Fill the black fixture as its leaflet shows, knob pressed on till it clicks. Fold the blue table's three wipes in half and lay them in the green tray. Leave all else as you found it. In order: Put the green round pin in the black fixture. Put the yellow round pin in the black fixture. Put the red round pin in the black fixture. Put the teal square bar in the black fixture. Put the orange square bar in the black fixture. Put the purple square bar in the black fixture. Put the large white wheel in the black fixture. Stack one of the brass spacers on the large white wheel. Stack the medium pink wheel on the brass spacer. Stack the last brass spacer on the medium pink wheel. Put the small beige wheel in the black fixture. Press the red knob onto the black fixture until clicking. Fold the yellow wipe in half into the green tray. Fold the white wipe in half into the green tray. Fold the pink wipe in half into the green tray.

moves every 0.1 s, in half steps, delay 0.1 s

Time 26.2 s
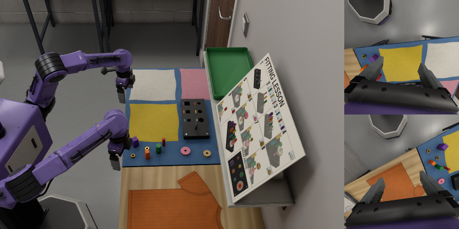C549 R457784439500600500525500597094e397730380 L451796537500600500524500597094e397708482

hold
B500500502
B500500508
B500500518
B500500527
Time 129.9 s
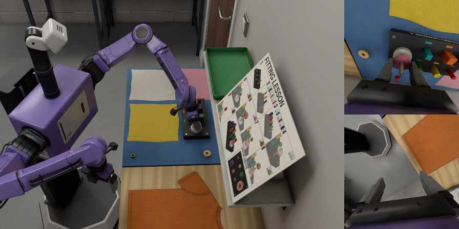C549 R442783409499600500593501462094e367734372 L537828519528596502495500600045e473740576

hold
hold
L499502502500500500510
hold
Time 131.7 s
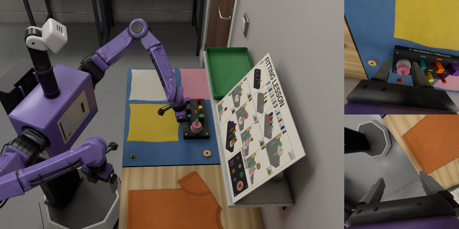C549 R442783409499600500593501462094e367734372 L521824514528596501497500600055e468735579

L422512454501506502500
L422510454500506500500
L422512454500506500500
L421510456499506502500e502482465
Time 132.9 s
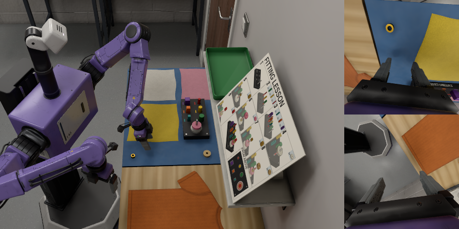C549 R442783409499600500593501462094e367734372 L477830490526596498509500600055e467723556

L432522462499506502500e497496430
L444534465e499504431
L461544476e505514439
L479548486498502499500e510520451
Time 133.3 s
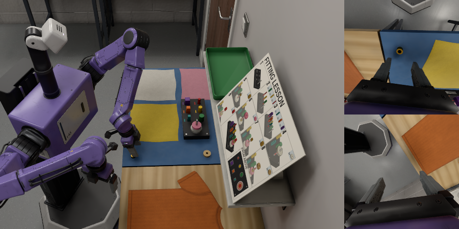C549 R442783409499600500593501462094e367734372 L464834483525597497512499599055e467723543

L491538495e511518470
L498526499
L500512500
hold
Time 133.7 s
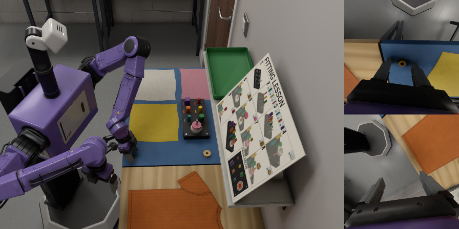C549 R442783409499600500593501462094e367734372 L462841481526597497513500599055e468726535

L500500500
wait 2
L500500500500500500460
L500500500500500500460
L500500500500500500460
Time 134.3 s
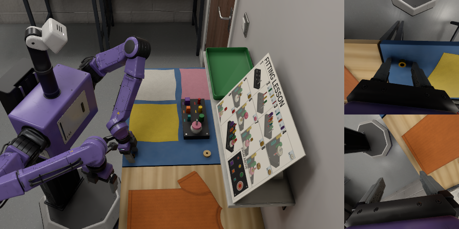C549 R442783409499600500593501462094e367734372 L462842481526597496513500599055e468726535

L500500500500500500475
hold
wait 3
L501494502
L503486503
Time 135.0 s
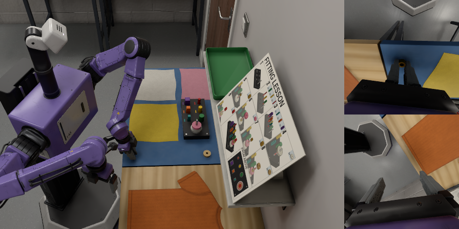C549 R442783409499600500593501462094e367734372 L462842481526597496513500599017e468726535

L510472507
L519464512
L538462521500496500500
L558466531502494501500e503498570
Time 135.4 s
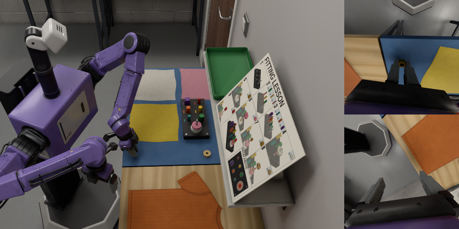C549 R442783409499600500593501462094e367734372 L463838482526597496513500599017e467724539

L572470540502494501500
L579474544500494500500
L581474544500494500500
L579474544501494498500e499512568
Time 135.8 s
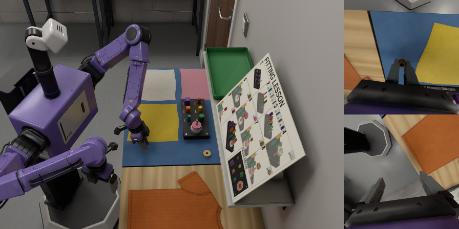C549 R442783409499600500593501462094e367734372 L475832488525597497509500600017e468724553

L580474542502494499500e498514564
L581474544502492499500e498516558
L581474542500492500500
L581474544500494500500
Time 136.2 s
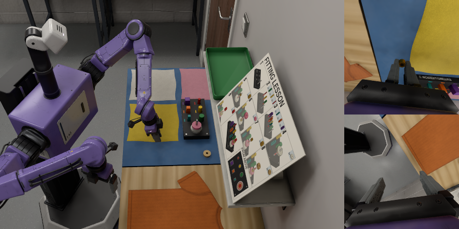C549 R442783409500600500593501462094e367734372 L490827496525597499505500600017e468727566

L579474544500494500500
L579474544501494498500
L580474542501494498500e497516530
L581474542501494498500e500518527
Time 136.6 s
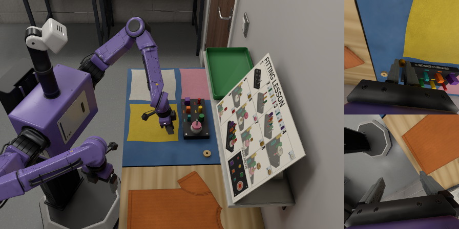C549 R442783409500600500593501462094e367734372 L507822505525597500501500600017e467729574

L579474544500492500500e502518523
L579474544e504516516
L578478541500494500500e505516510
L576484539501494498500e509516505
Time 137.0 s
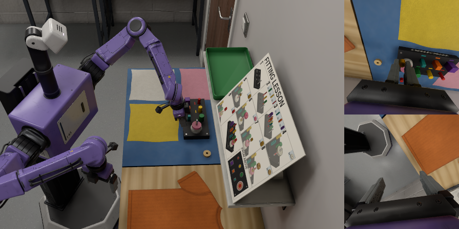C549 R442783409500600500593501462094e367734372 L520818512525597500497500600017e467733579

L569494535
L557502527
L541504518
L526504512
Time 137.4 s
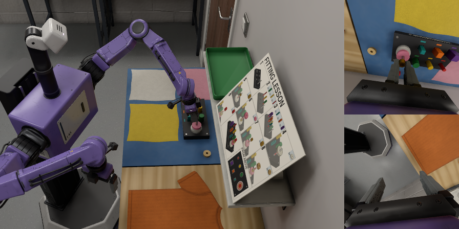C549 R442783409500600500593501462094e367734372 L534816518525597501495500600017e469736579

L513500506
hold
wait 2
L498502499
L498504499
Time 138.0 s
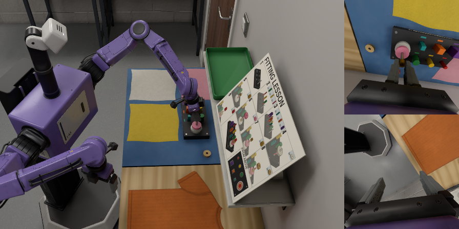C549 R442783409499600500593501462094e367734372 L537816519526597501495500600017e470736578

L498508499
L498510499
L500512500
L500512500
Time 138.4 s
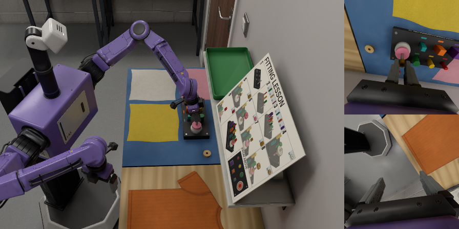C549 R442783409499600500593501462094e367734372 L537818519526597501495500600017e470737578

L500512500
L500512500
L500512500
L500512500
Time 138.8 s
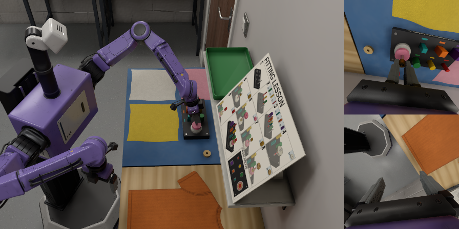C549 R442783409499600500593501462094e367734372 L537820519526597501495500600017e471737578

L498512499
L498512499
L498514499
L500498500
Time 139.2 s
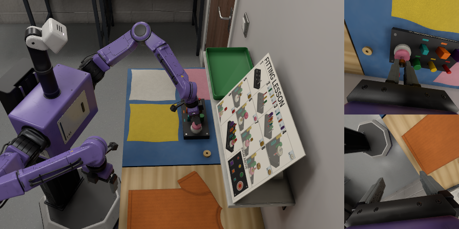C549 R442783409499600500593501462094e367734372 L537822519526596501495500600017e471738577

hold
hold
hold
hold
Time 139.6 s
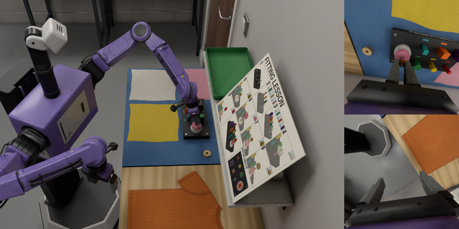C549 R442783409499600500593501462094e367734372 L537822519526597501495500600017e471738577

hold
L498500499
L498502499
L498506499
L498510499
L498514499
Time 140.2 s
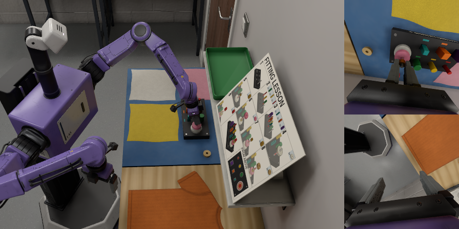C549 R442783409499600500593501462094e367734372 L537823519526597501495500600017e471738577

L498514499
L498514499
L498512499
L498512499
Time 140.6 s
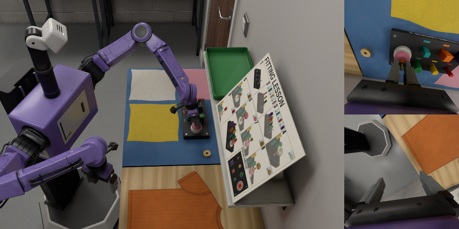C549 R442783409499600500593501462094e367734372 L537825519526596501495500600017e472738577

hold
hold
hold
L498500499499500502535
hold
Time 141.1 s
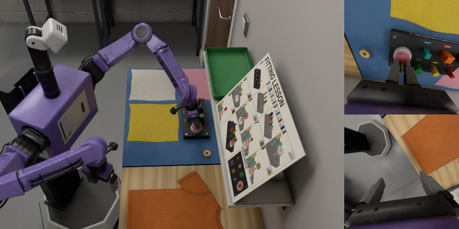C549 R442783409499600500593501462094e367734372 L537826519526597501495500600017e472739576

hold
hold
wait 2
L500494500
L500486500501500498500
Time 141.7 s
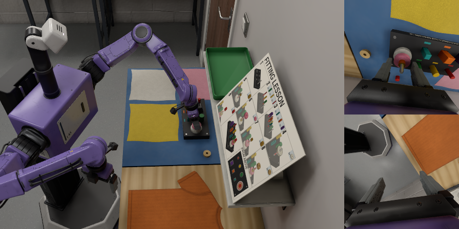C549 R442783409499600500593501462094e367734372 L537826519525597501495500600052e472739576

L501472498
L502462494501502496500
L506456481e496486493
L508460467e502488478
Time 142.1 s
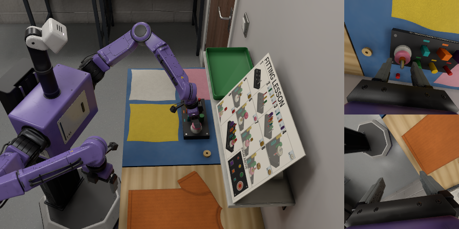C549 R442783409499600500593501462094e367734372 L537822519527596501495500600052e471737577

L515476448501500498500e515494456
L521496435e524500440
L526520433e530512432
L527536435e530520432
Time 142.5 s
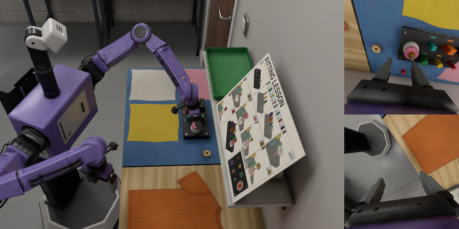C549 R442783409500600500593500462094e367734372 L538817512528596502495500600052e473736570

L528546439e530530434
L528548439e528534433
L528548439e525538434
L527548441e523542434
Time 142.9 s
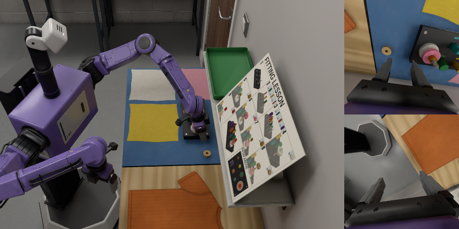C549 R442783409500600500593500462094e367734372 L544825499527596502495499600052e478740557

L526550447e520546439
L522554454
L513554468
L507550483
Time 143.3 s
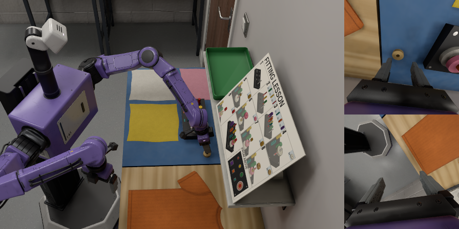C549 R442783409499600500593501462094e367734372 L548834488527596502495499600052e482748545

L504536495
L502524501
hold
hold
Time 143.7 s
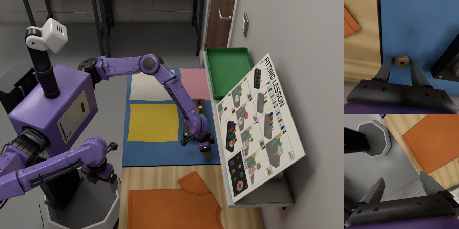C549 R442783409500600500593501462094e367734372 L549841486528596502495500600052e483753542

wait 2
L500500500500500500460
L500500500500500500460
L500500500500500500460
hold
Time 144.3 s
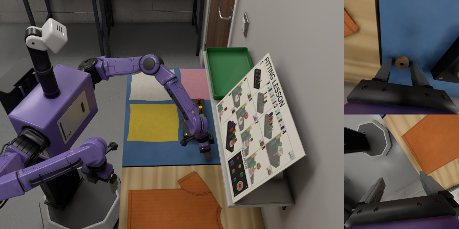C549 R442783409499600500593501462094e367734372 L549842486528596501495500600052e483753542

L500500500500500500460
L500500500500500500490
L500500500500500500490
L500500500500500500490
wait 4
L498494499
L498486501
L494470505
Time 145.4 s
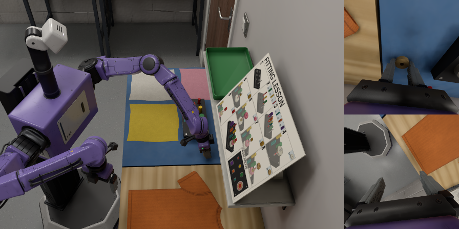C549 R442783409499600500593501462094e367734372 L549842486528596502495500600035e483753542

L491458508
L486448519e492466533
L480442532e489460545
L477438543e484456556
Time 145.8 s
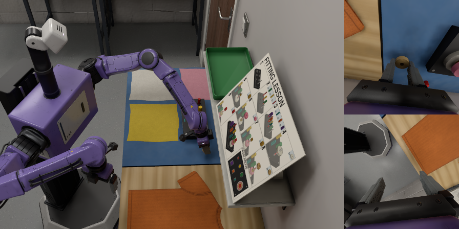C549 R442783409499600500593501462094e367734372 L548835488528596501495500600035e482748545

L473438549e479456558
L473438550e476458560
L472440552e474462559
L474446555e473466559
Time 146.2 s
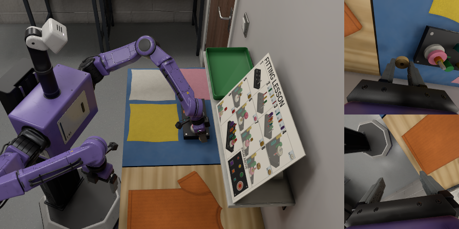C549 R442783409499600500593501462094e367734372 L543822497528596501496500600035e478740556

L474456561e472474561
L478472569e475486566
L483490574
L489502568
